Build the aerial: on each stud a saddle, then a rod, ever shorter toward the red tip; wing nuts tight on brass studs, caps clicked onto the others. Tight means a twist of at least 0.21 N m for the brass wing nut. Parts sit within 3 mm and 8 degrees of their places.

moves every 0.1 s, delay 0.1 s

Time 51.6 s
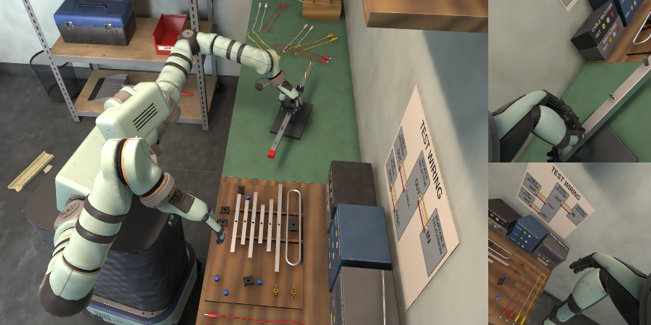C549 R480674356500600500595500469081t513490603i518589604m503590605e421684330 L544757533501600499407501536023t514479605i517445605m504444605e454711572

L499502500
L499502500
L499503499
L499503500
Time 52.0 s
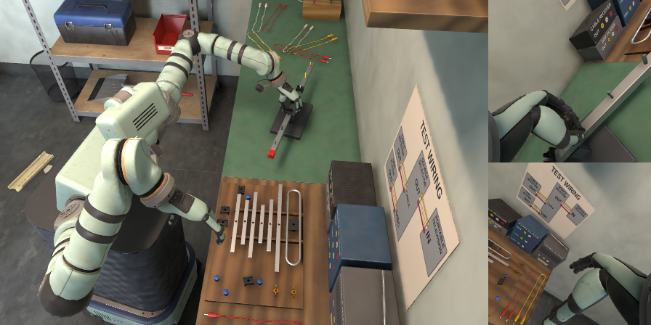C549 R480674356500600500595500469081t513490603i518589604m503590605e421684330 L544759533500600498407501536023t514479605i517445605m504444605e455711572

L499503500
L499503500
L498503499
L498502499
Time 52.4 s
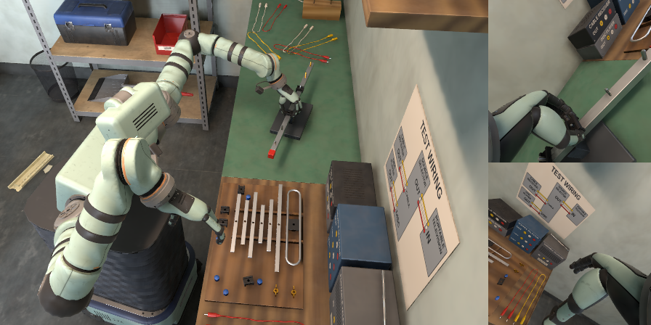C549 R480674356500600500595500469081t513490603i518589604m503590605e421684330 L544762533500600498407501536023t514479605i517445605m504444605e455711572

L499502500
L499502500
L499502500
hold
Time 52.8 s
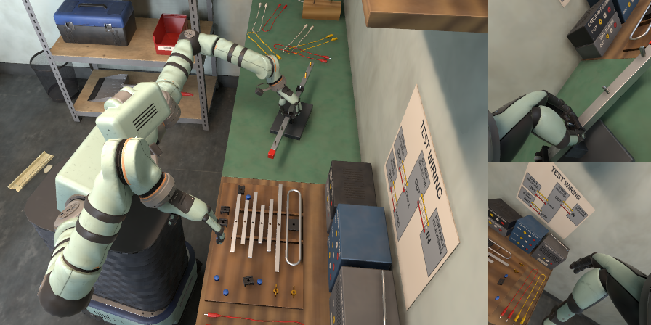C549 R480674356500600500595500469081t513490603i518589604m503590605e421684330 L544763533500600498407501536023t514479605i517445605m504444605e455711572

Lt501478493i500515495m500506498
hold
hold
Lt501485496i499510497m500504499
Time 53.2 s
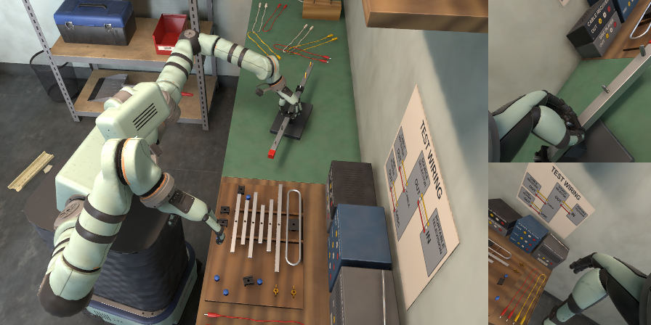C549 R480674356500600500595500469081t513490603i518589604m503590605e421684330 L544764533500600498407501536023t513480605i517444606m504443605e455711572

Lt500496500i500502500m500501500
Lt500501500i500499500m500499500
Lt500501500i500499500m500499500
Lt500501500i500498500m500498500
Lt500502500i500498500m500497500
Lt500505500i500493500m500494500
Li500494500m500496500
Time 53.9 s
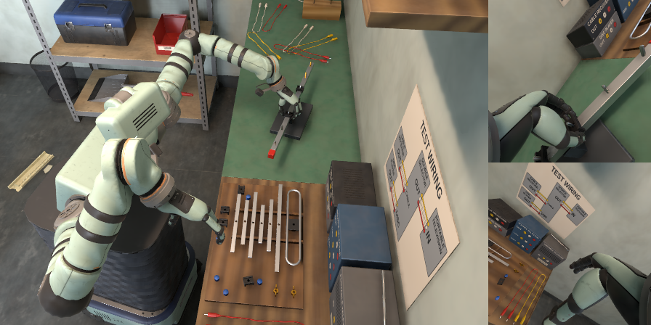C549 R480674356500600500595500469081t513490603i518589604m503590605e421684330 L544764533500600498407501536029t513482605i518442606m504441605e455711572

Lt500502500
Li500499500
hold
L499497499
L498496499
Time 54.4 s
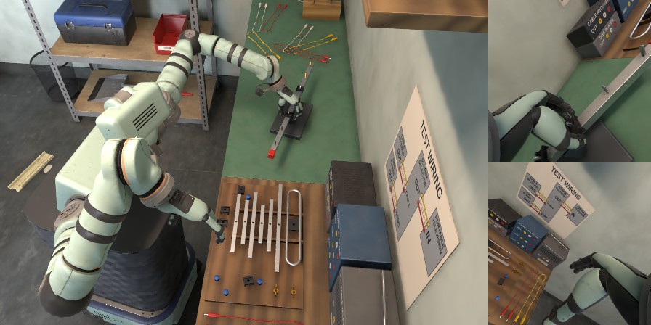C549 R480674356500600500595500469081t513490603i518589604m503590605e421684330 L544764533500600498407501536037t513486605i518436606m504437605e455711572

L498492498
L497487493500501500500t500498499i500502499
L495483484500503500500t500492499i500506499m500502500
L493482473500505500500t500498500i500501500m499500500
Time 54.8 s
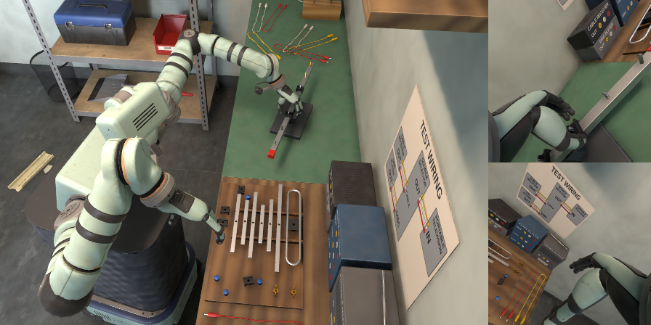C549 R480674356500600500595500469081t513490603i518589604m503590605e421684330 L543759530500600498408501538033t513483604i518438605m504437605e455711572

L491483461500507500500t500492499i500505499m500503499
L489487453500509500500t500502500i500499500m500501500
L488493450500509500500t500502500
L488497449500509500500
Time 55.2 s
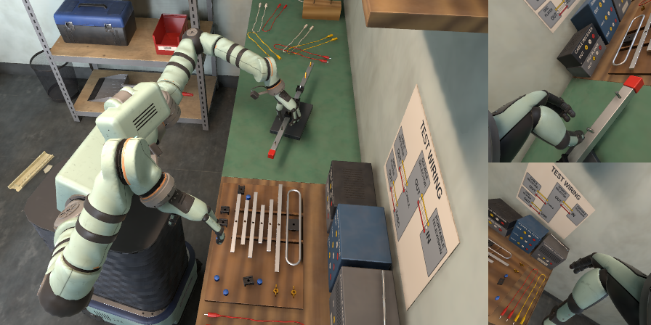C549 R480674356500600500595500469081t513490603i518589604m503590605e421684330 L540754513500600499412500548028t513480604i518440605m503439605e459709570

L487498449500510500500
L487498449499510500500
L488499448499510500500e529489481
L488499449500510500500e530486477
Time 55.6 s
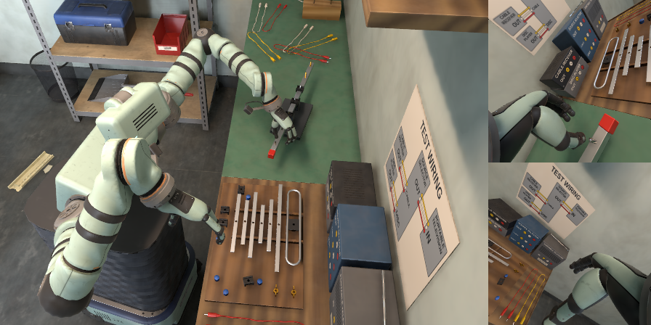C549 R480674356500600500595500469081t513490603i518589604m503590605e421684330 L534754491500600499420500560031t513482604i518439605m503439605e469706565

L487498449500510500500
L487499449499510500500
L488500449499510500500
L488502449500509500500
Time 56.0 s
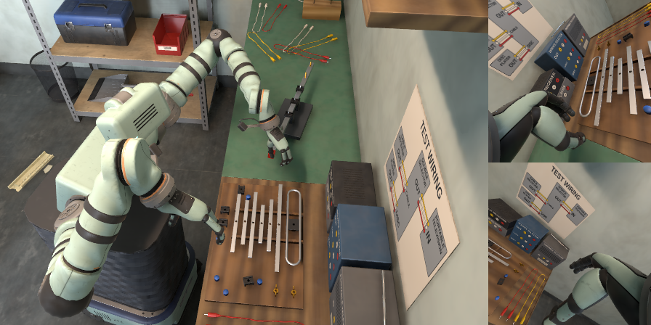C549 R480674356500600500595500469081t513490603i518589604m503590605e421684331 L529754468499600499430500571031t513482604i518439605m503439605e482700554

L487505449500509499500
L487507449499510499500e527493459
L488508450499510500500e525495457
L488507450499510500500e523499455
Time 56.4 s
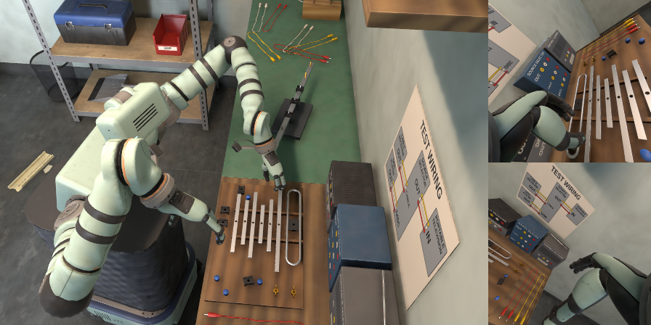C549 R480674356500600500595500469081t513490603i518589604m503590605e421684330 L524758445500600500441500581031t513482604i518439605m503439605e494696537

L489508450499509500500e521503454
L489508450499509500500e518505453
L488507450499510499500e515507453
L488507450499510499500e512509452
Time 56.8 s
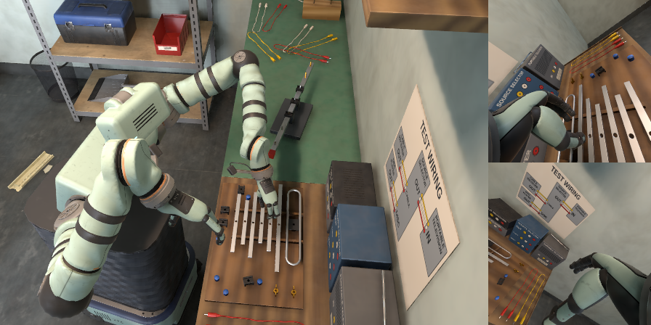C549 R480674356500600500595500469081t513490603i518589604m503590605e420684330 L519762423499600501453499588031t513482604i518439605m503439605e503695517

L489507450499509500500e509511452
L489508450499509499500e506514452
L489507450499509499500e503516452
L489507452499509499500e500517456
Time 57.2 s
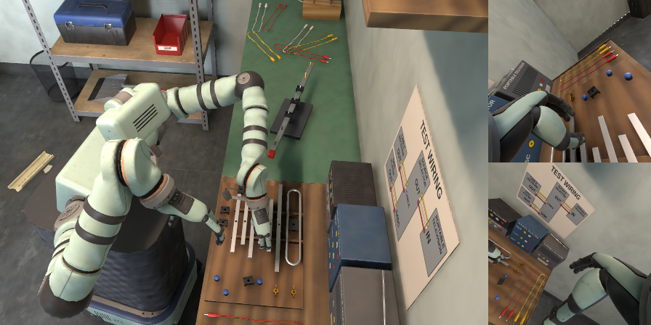C549 R480674356500600500595500469081t513490603i518589604m503590605e420684330 L514766400500600501467499594031t513482604i518439605m503439605e506699496

L490508457498508500500
L492507464498507500500
L495506476499505499500
L498504487499503499500
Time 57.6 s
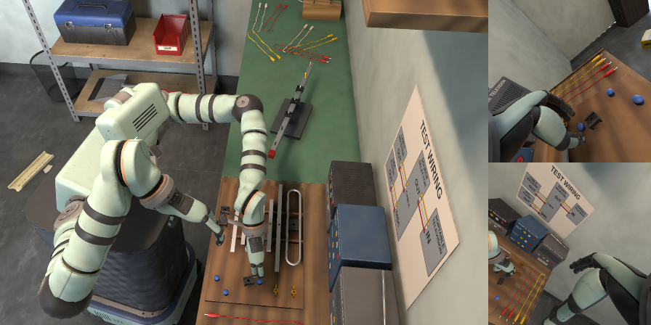C549 R480674356500600500595500469081t513490603i518589604m503590605e420684330 L509770382499600501478499598031t513482604i518439605m503439605e505706478

L499502495
hold
hold
L500498502
hold
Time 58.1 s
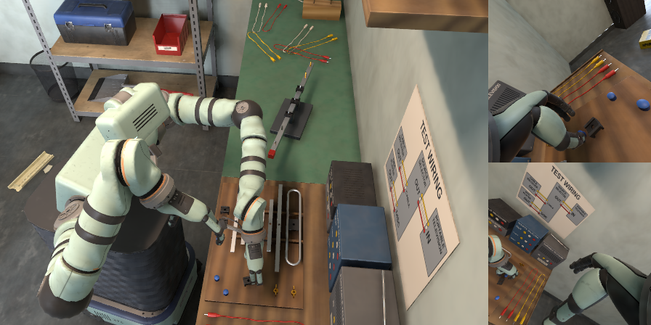C549 R480674356500600500595500469081t513490603i518589604m503590605e420684330 L509771380500600500480500598031t513482604i518439605m503439605e505708475

L500498502
L500498503
L500498503
hold
hold
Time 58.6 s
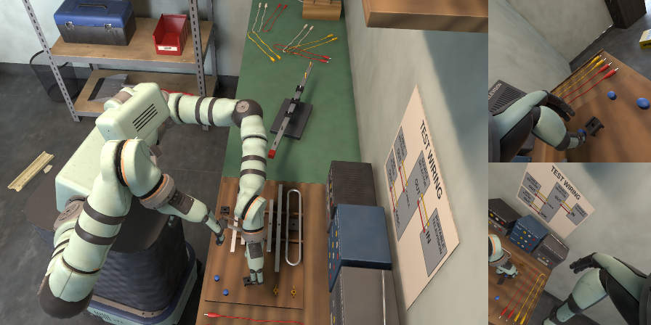C549 R480674356500600500595500469081t513490603i518589604m503590605e420684330 L509771381500600500480500598031t513482604i518439605m503439605e505708475

L496500501
L492503500
L490508500
L492512500
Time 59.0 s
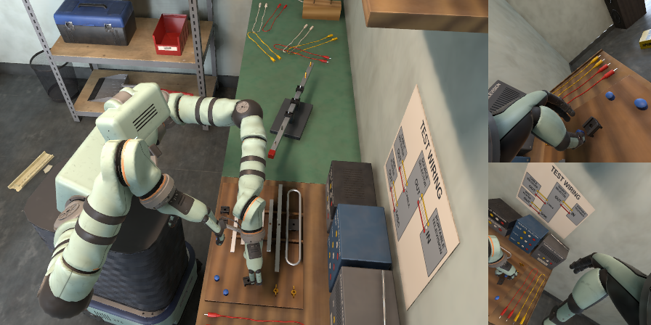C549 R480674356500600500595500469081t513490603i518589604m503590605e420684330 L507772380500600500480500598031t513482604i518439605m503439605e505709474

L495514500
L497513501
L499509501
L499505502
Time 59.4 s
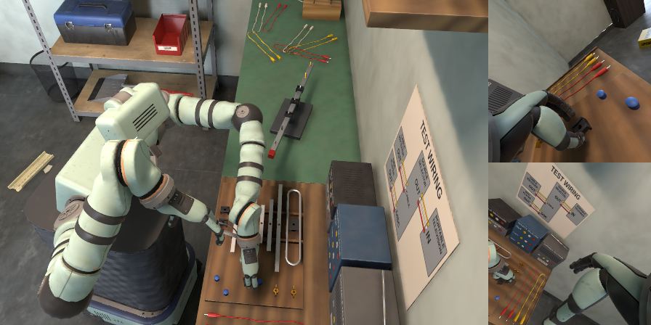C549 R480674356500600500595500469081t513490603i518589604m503590605e420684330 L506778380500600500480500598031t513482604i518439605m503439605e505711473

hold
L499499501
hold
Lt500496500i500504500m500505500
L499499502
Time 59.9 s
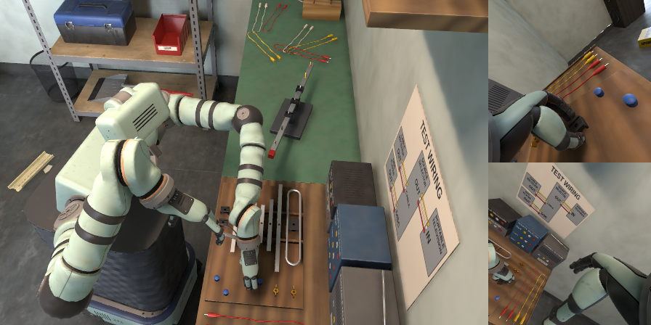C549 R480674356500600500595500469081t513490603i518589604m503590605e420684330 L506780380500600500480500598031t513482604i518439605m503439605e505712473

Lt500496500i500504500m500505500
Lt500496500i500504500m500505500
Li500504500m500505500
Lt500499500i500505500m500503500
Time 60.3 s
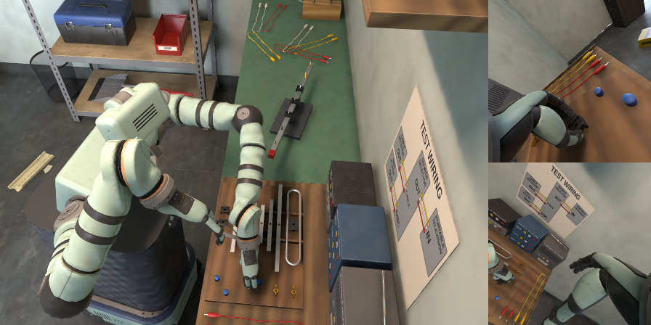C549 R480674356500600500595500469081t513490603i518589604m503590605e420684330 L506780380500600500480500598021t513478604i518444605m503445605e505712473

L500499501i500501500m500501500
Lt500491498i500504499m500503499
Lt501482495i499509497m500505498
Lt502478492i499512495m500507496
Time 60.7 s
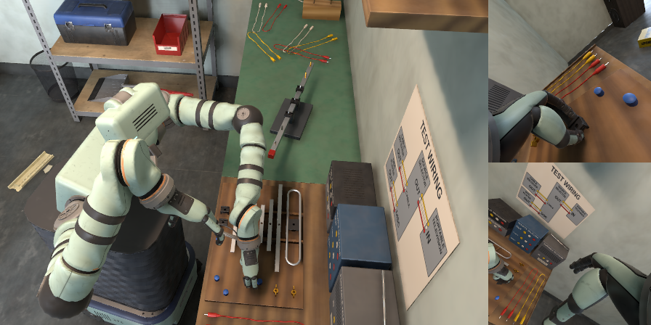C549 R480674356500600500595500469081t513490603i518589604m503590605e420684330 L506780380500600500480500598019t513478604i518446605m503446606e505712473

hold
Lt502479493i500513496m501509497
Li500514496
hold
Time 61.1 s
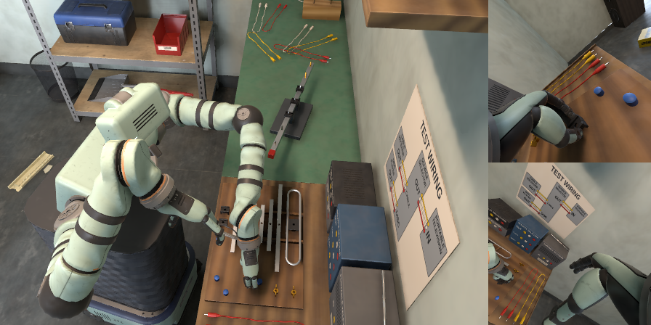C549 R480674356500600500595500469081t513490603i518589604m503590605e420684330 L506780380500600500480500598017t513475604i517446605m503446605e505712473

hold
hold
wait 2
L498499501
hold
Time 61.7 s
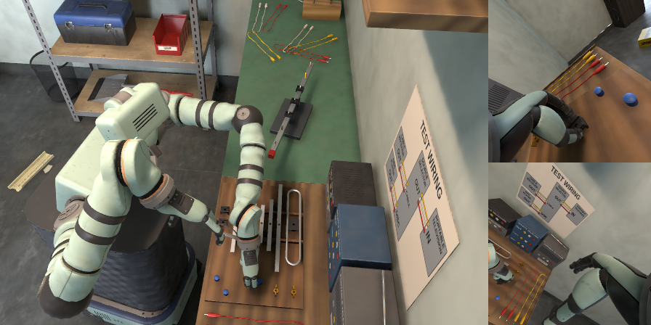C549 R480674356500600500595500469081t513490603i518589604m503590605e420684330 L506780380500600500480500598017t513476604i518447605m504447606e505712473

hold
hold
L500495506500498500500
L503490512500495500500e500488507
L507484522500491500500
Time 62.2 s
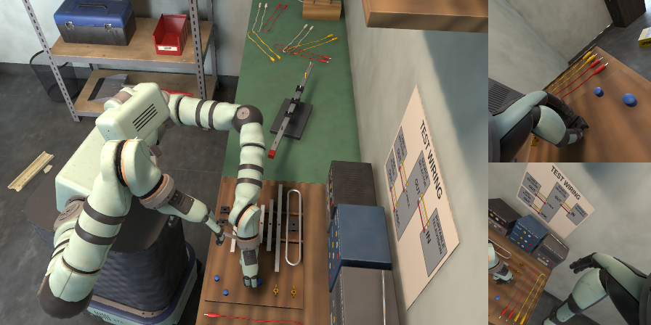C549 R480674356500600500595500469081t513490603i518589604m503590605e420684330 L506780381500600500478500598017t513476604i518447605m504447606e505712474

L509478532500487500500
L512476539500484500500
L514475542500482500500
L514475543500481500500
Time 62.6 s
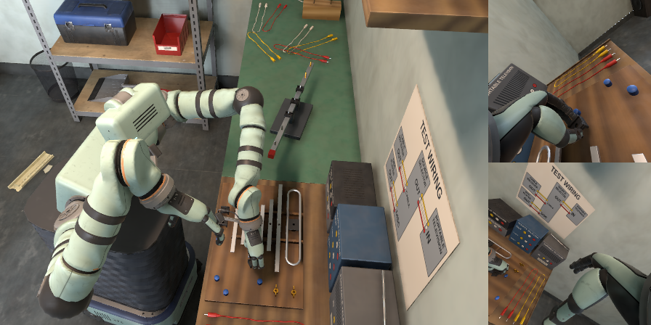C549 R480674356500600500595500469081t513490603i518589604m503590605e420684330 L510772393500600499461501592017t513476604i518447605m504447606e505701484

L513475543501482500500
L513475543501482500500
L514475543501481500500e489479532
L514475543501481501500e488482530
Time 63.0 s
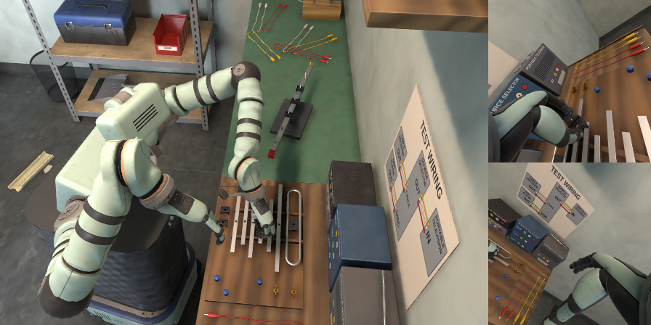C549 R480674356500600500595500469081t513490603i518589604m503590605e420684330 L517761411501600499437501578017t513476604i518447605m504447606e503691500

L514476542501482501500e488486530
L514481542501482500500e488489528
L515486543501481500500
L515492543501481500500
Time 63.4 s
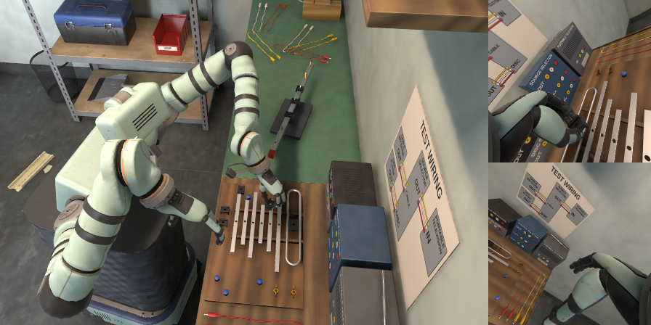C549 R480674356500600500595500469081t513490603i518589604m503590605e420684330 L523752430500600499418501557017t513476604i518447605m504447606e497684515

L514496543501481500500
L514498542501481500500
L514498542501482499500
L514499543501482499500
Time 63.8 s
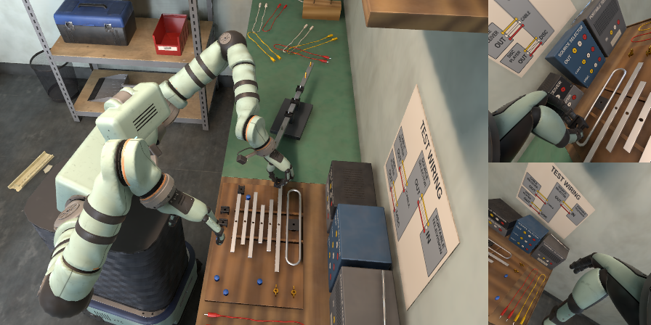C549 R480674356500600500595500469081t513490603i518589604m503590605e420684330 L530750448500600499405500531017t513476604i518447605m504447606e493684527

L514499543501481500500
L514498542501481500500e494508519
L514498542501481500500e494509519
L514499543501481500500
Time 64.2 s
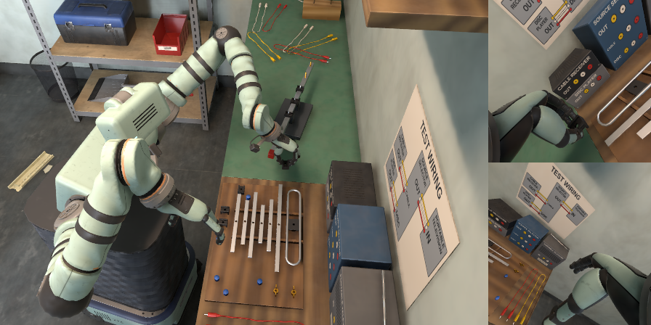C549 R480674356500600500595500469081t513490603i518589604m503590605e420684330 L537750466501600499400501504017t513476604i518447605m504447606e489686537

L514499542501481500500
L514498542501482500500e496513515
L514498543501482499500e496513514
L514499543501481499500
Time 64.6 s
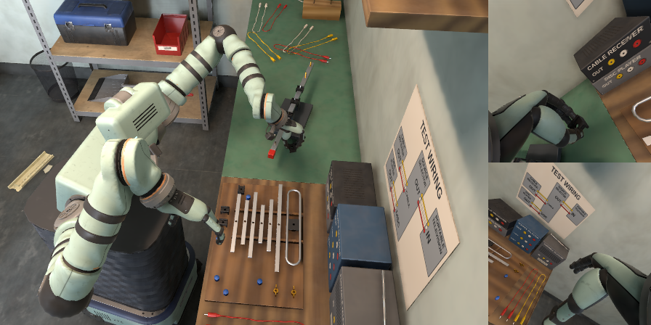C549 R480674356500600500595500469081t513490603i518589604m503590605e420684330 L543750485500600499403500476017t513476604i518447605m504447606e485691545

L515498542501481500500
L514498542501482500500
L514499542501481500500
L514499542501481500500
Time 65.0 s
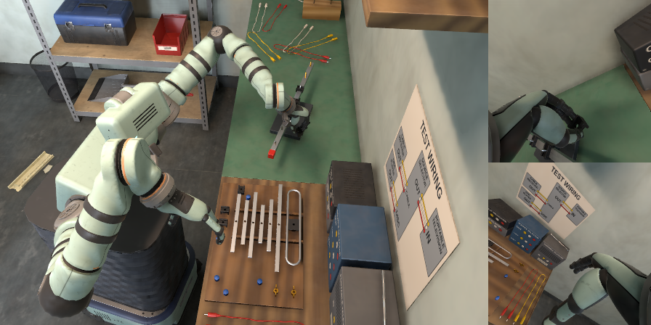C549 R480674356500600500595500469081t513490603i518589604m503590605e420684330 L550750503501600500413501451017t513476604i518447605m504447606e483694550

L514498543501481499500
L514498543501481499500
L514498542501482500500
L514498542501482500500
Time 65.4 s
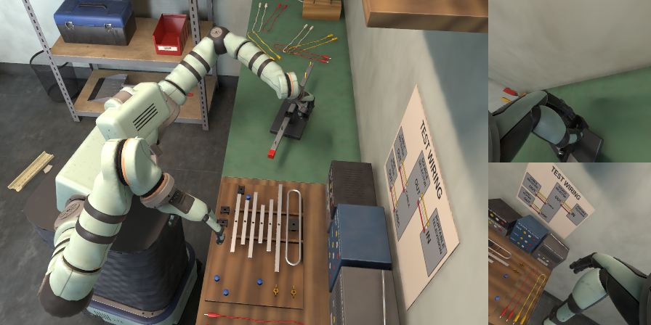C549 R480674356500600500595500469081t513490603i518589604m503590605e420684330 L557750522501600500431501428017t513476604i518447605m504447606e482697552

L514498541501482499500t503479492
L513498539501482499500
L511498536501484500500
L508498527501488500500
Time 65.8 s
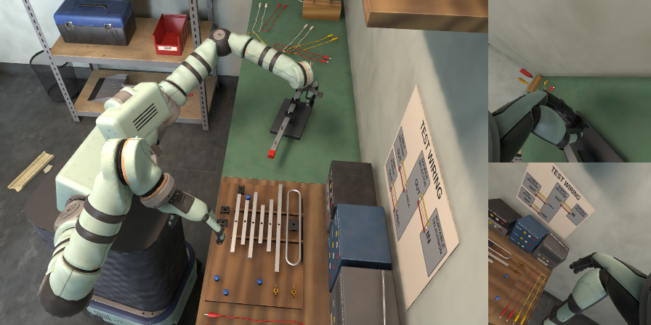C549 R480674356500600500595500469081t513490603i518589604m503590605e420684330 L564750539500600501453501412017t514476604i518447605m504447606e484698551

L505498516501493499500
L502498508501497499500
hold
hold
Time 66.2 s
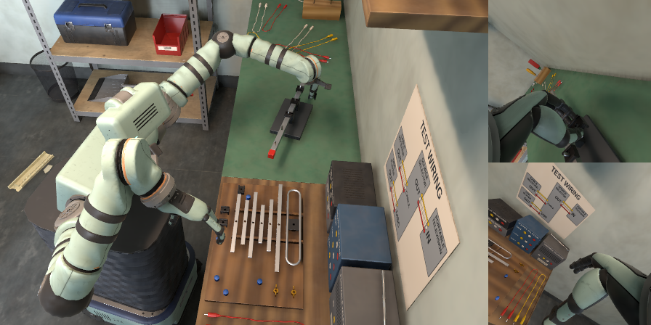C549 R480674356500600500595500469081t513490603i518589604m503590605e420684330 L567750548500600501464501407016t514476604i518446605m504447606e486698550

hold
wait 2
L498497498
hold
hold
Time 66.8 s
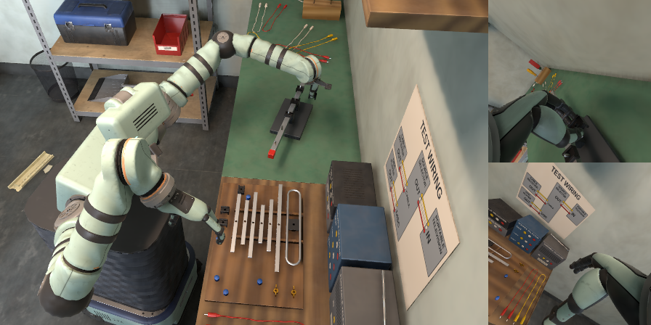C549 R480674356500600500595500469081t513490603i518589604m503590605e420684330 L566750548501600502464502407016t514476604i518446605m504447606e486698549

hold
B500503500
B498512500
B495524500
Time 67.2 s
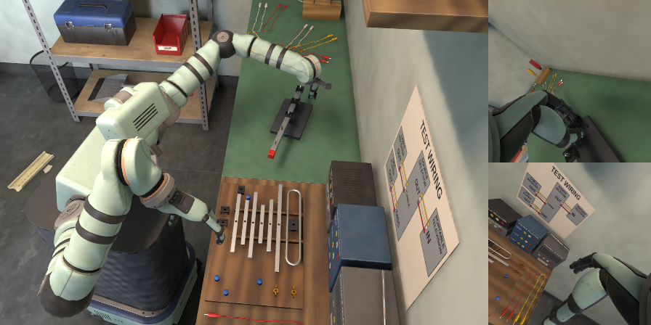C549 R480674357500600501595500469081t513490603i518589604m503590605e421684333 L567750548501600502464502407016t514476604i518446605m504447606e486698552

Lt501480493m499509496 B492536500
B490546500
B489554500
B488559500
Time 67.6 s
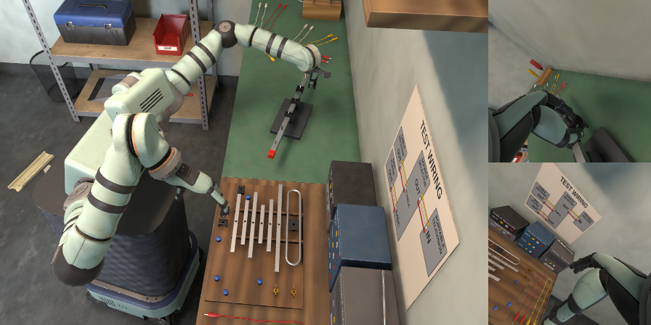C549 R482673378500600500595500469081t513490603i518589604m503590605e423684352 L569750569501600502464502407016t514476604i518446605m502447605e488698572

B487561501
B487560501
B488555500
B490549500
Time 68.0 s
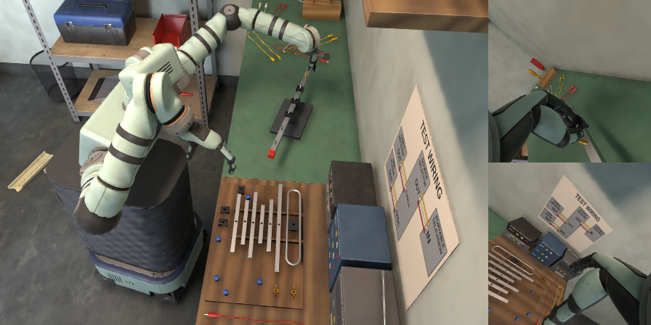C549 R485673402500600500595500469081t513490603i518589604m503590605e425684373 L571750593501600501464501407016t514476604i518446605m502448605e490698592

B492540500
Lt500479493m501508497 B494529500
B497516500
hold
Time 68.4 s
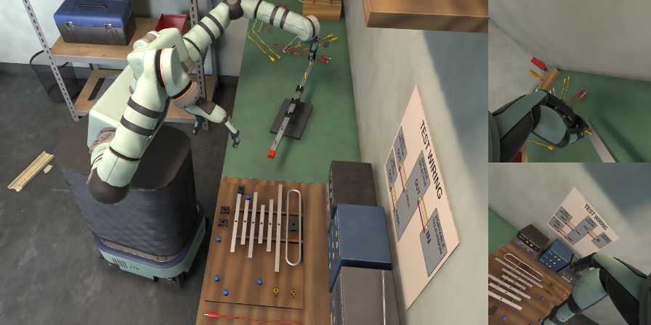C549 R487673418500600500595500469081t513490603i518589604m503590605e427685391 L573751610501600501464501407017t513476604i518447605m503447605e492698610

hold
hold
hold
L499500503
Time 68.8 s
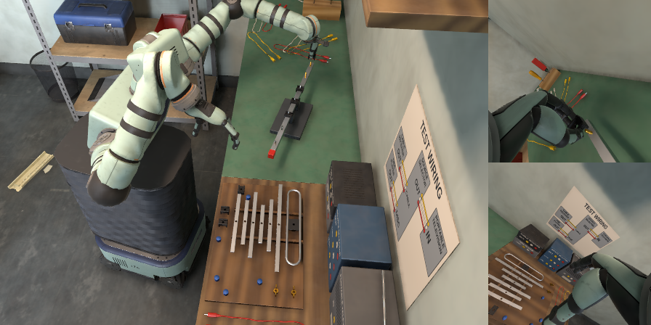C549 R487674417500600501595500469081t513490603i518589604m503590605e427684392 L573750609501600502464502407017t513476604i518447605m503447605e492698611

hold
hold
hold
L498499499
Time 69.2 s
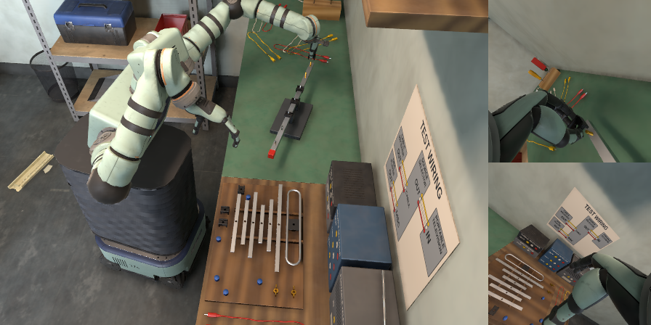C549 R487674418500600500595500469081t513490603i518589604m503590605e427684392 L573750609501600502464502407017t513476604i518447605m503447606e492698611

L498501500500501500500
L499503500
L499504499500501500500
L498504498500502499500
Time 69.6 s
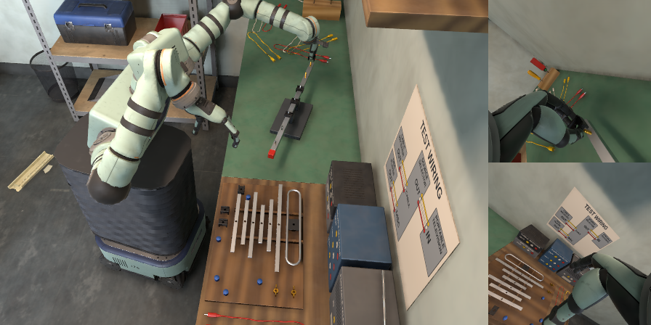C549 R487674418500600500595500469081t513490603i518589604m503590605e427684392 L573752609501600502463502407017t513476604i518447605m503447606e492699611

L498503499
L498503499500501500500
L498504499500502500500
L498503499
